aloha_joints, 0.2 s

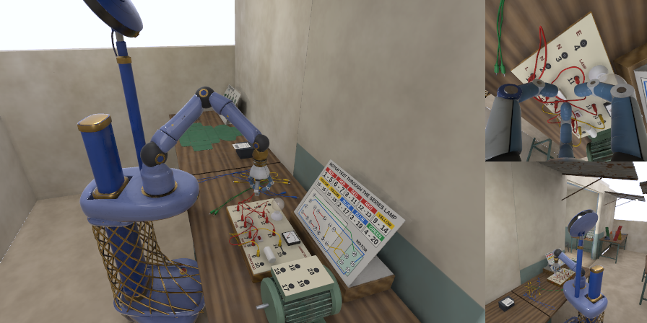R joints -46 49 -60 105 51 58 8, 518 28 166, 0 0 -100, 73 -69 0, 28, tips 0 -22 132, 19 11 133, -19 11 133. Torso joints 585. Base. Camera 472 -1036 909, -3 88 -48, 100 3 1
[-0.809, 0.862, -1.049, 1.829, 0.892, 1.005, 0.136, 0.20, 0.000, -0.022, 0.132, 0.019, 0.011, 0.133, -0.019, 0.011, 0.133, 0.585, 0.000, 0.000, 0.000]

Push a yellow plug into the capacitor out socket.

[-0.961, 0.882, -1.058, 1.896, 0.950, 0.969, 0.346, 0.20, 0.000, -0.023, 0.133, 0.019, 0.011, 0.133, -0.019, 0.011, 0.133, 0.585, 0.000, 0.000, 0.000]
